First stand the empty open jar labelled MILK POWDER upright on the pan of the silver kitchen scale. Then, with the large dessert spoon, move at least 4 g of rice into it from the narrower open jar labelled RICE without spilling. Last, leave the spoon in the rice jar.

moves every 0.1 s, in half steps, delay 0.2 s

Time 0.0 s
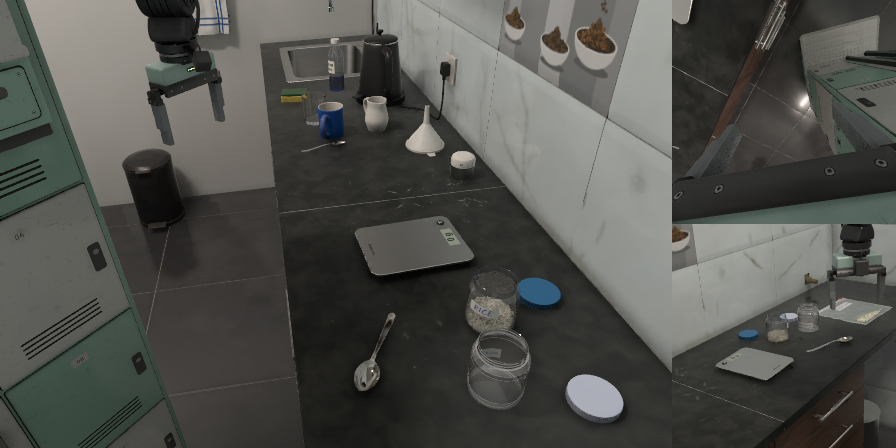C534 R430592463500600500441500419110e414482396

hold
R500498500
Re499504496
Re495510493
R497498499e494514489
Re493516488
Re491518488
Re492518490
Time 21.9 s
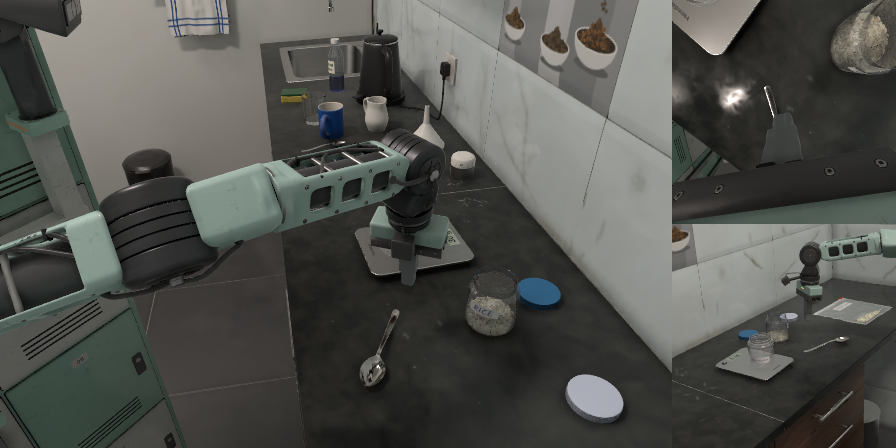C534 R522642409503600506593499463000e448576359

R466562483470496511540
R472550487474498510540
R479534491481498507516
R487516494491500503500
hold
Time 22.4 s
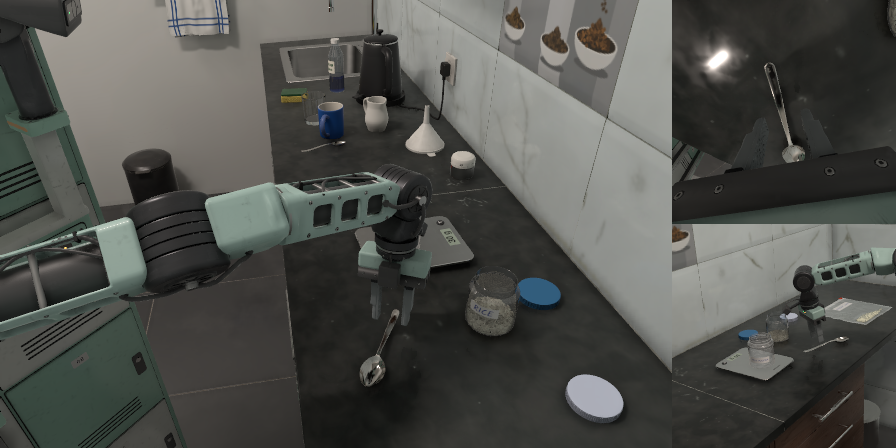C534 R514659404493598480594500466044e448588370

R498498501
hold
R498502501500500500487
R498516501
R498528501
R498526501
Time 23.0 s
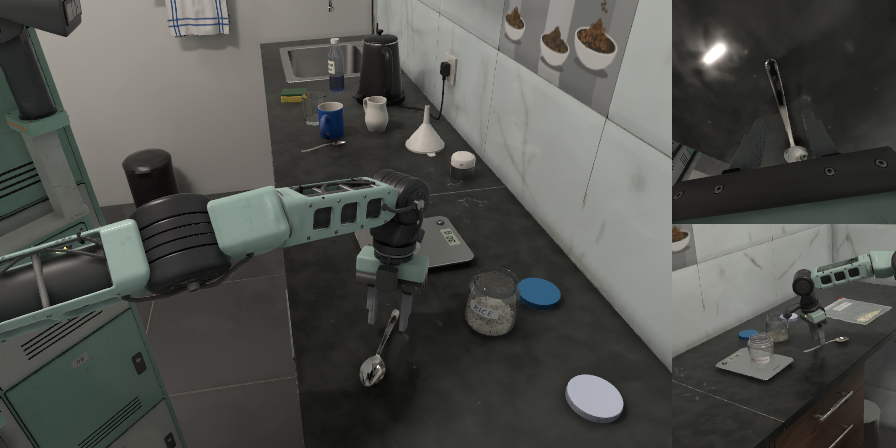C534 R514661404492597479594500466042e448590371

R498516501
R498508501
hold
hold
R500498500500500500469
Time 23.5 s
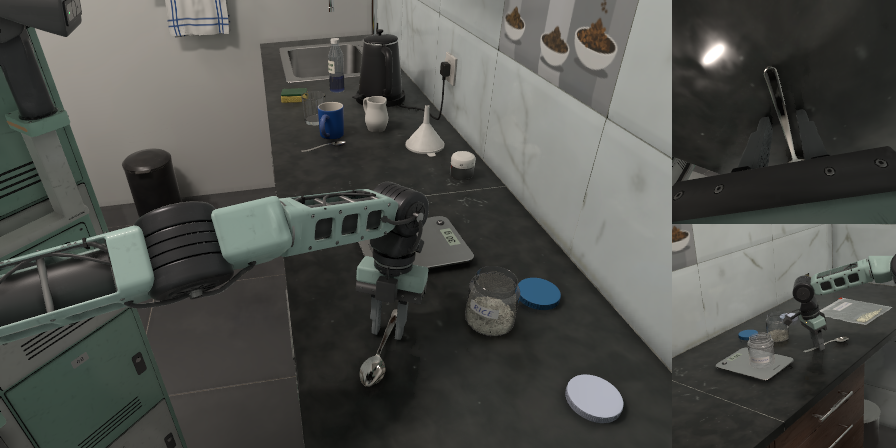C534 R514666404492597479594500466031e448592371

hold
hold
hold
hold
hold
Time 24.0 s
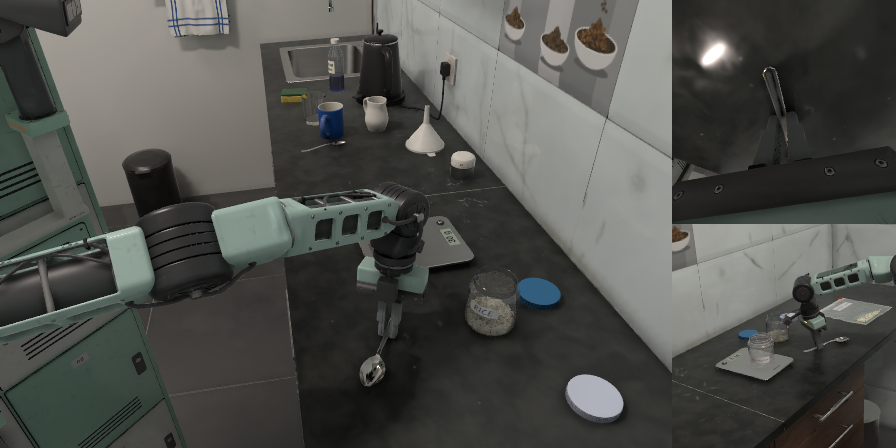C534 R514666404492597479594500466009e448592372

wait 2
R498476501
R498450501502500499500
R508426505509500497500
R519416512517502494500
R537410518529504487500
R549410523542504482500e501454444
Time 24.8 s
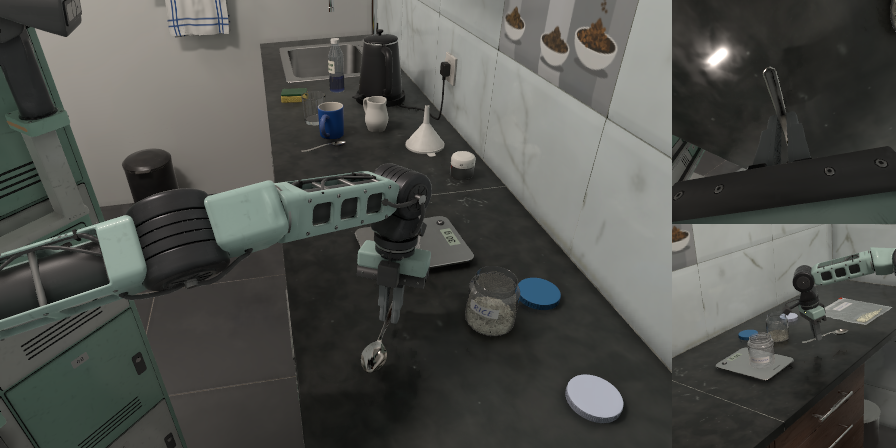C534 R515655405494598483594500466009e447587370

R553410521549504478500e505454428
R551412517549506478500e503458427
R548414514550506479500
R548416510550504479500
R547422506549504478500
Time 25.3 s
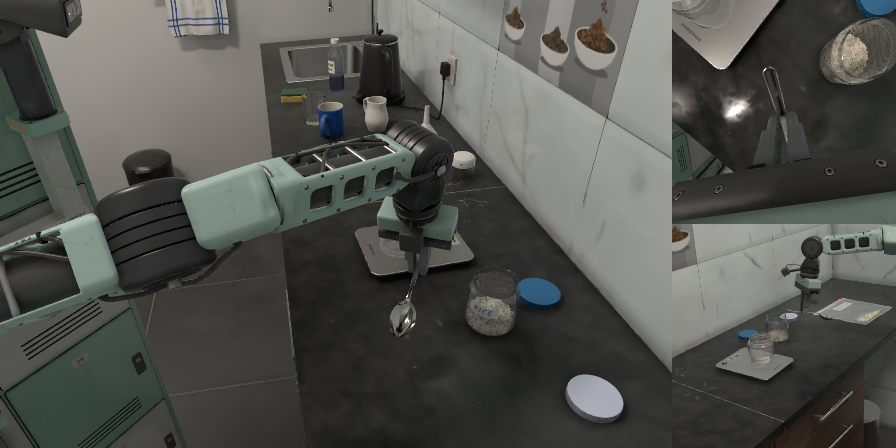C534 R528632410510597522592499461009e448575357

R544428503549504478500
R542434499549504478500
R542442497547504476500
R542452497549504476500
R539458496549504476500
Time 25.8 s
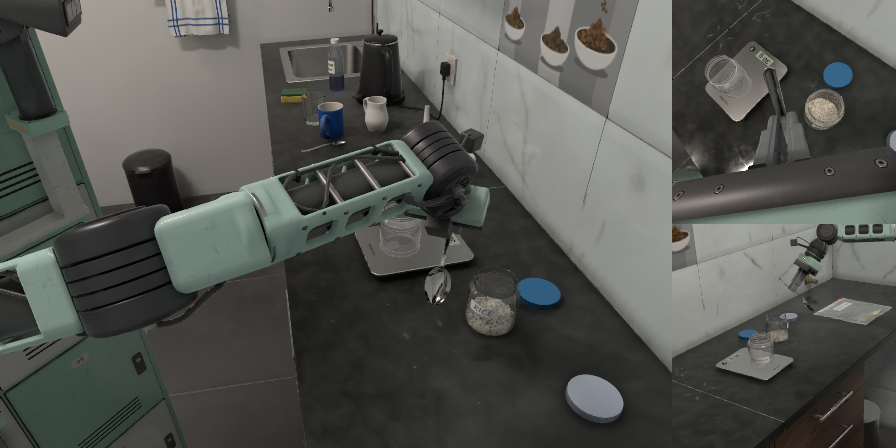C534 R541612411530572563590499457009e448573335

R540464494548504474500
R538466492548504474500
R536474493548504474500
R533480492547506476500
R530492489545504477500
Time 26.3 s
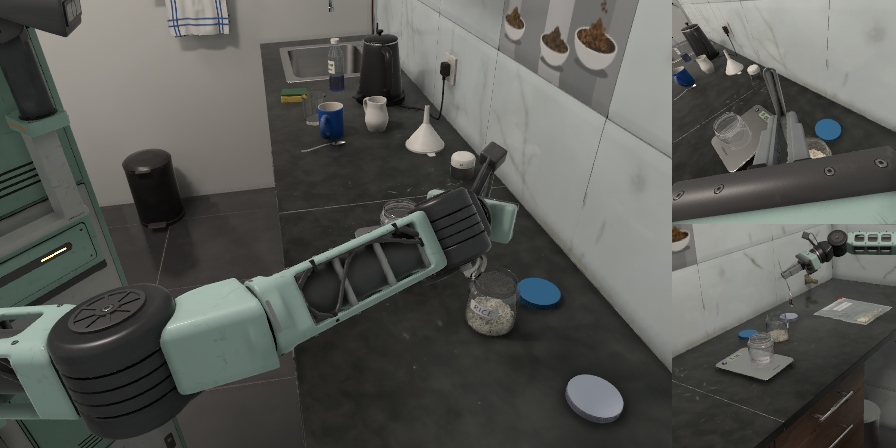C534 R551603409543535583589499454009e449584324

R524506489543504478500
R510526488532502482500
R498536488521502488500
R493524494511500494500
R496510500
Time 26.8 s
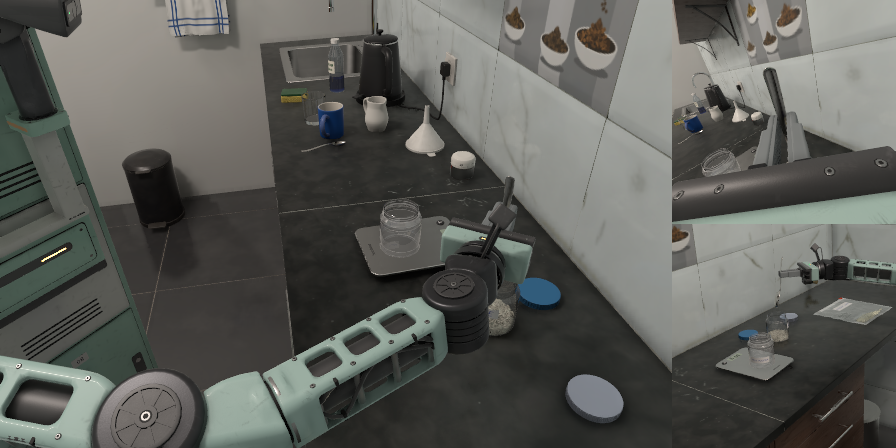C534 R558605406549496587587500451009e450611323

R497498503
hold
hold
hold
R499520503
R499546503e493536511
